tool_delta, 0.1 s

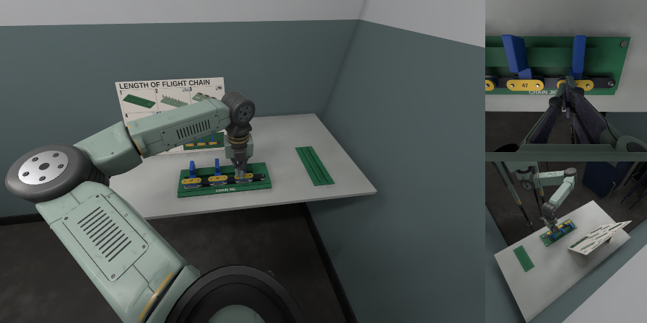R -13 464 412, 0 100 1, 99 0 13, 0. Base. Camera 530, 0 71 71, 100 0 0

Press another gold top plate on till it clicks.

R500461496500500500501 B500500500
